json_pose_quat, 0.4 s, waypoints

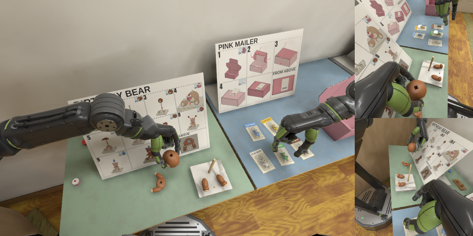R 320 -325 164, -41 11 -91, 26 97 0, 28, tips 15 17 125, 15 77 125, 7 43 74, -10 41 66, -21 39 59. L 298 19 164, -47 -25 -84, -75 62 23, 28, tips 14 -18 124, 15 -76 125, 6 -46 62, -10 -42 56, -22 -42 51. Base. Head 0 53. Camera 96 -1 627, 60 0 -80, 0 -100 0
{"right": {"position": [0.320, -0.325, 0.164], "rotation": [0.215, -0.127, -0.968, -0.026], "gripper": 0.028, "thumb": [0.015, 0.017, 0.125], "index": [0.015, 0.077, 0.125], "middle": [0.007, 0.043, 0.074], "ring": [-0.010, 0.041, 0.066], "little": [-0.021, 0.039, 0.059]}, "left": {"position": [0.298, 0.019, 0.164], "rotation": [0.279, 0.433, -0.857, 0.005], "gripper": 0.028, "thumb": [0.014, -0.018, 0.124], "index": [0.015, -0.076, 0.125], "middle": [0.006, -0.046, 0.062], "ring": [-0.010, -0.042, 0.056], "little": [-0.022, -0.042, 0.051]}, "base": [0.000, 0.000, 0.000], "head": [0.000, 0.929]}

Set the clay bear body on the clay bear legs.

{"left": {"position": [0.302, -0.071, 0.171], "rotation": [0.257, 0.678, -0.682, 0.094], "gripper": 0.013, "thumb": [0.016, -0.033, 0.122], "index": [0.016, -0.061, 0.122], "ring": [-0.011, -0.043, 0.056], "little": [-0.021, -0.042, 0.051]}}
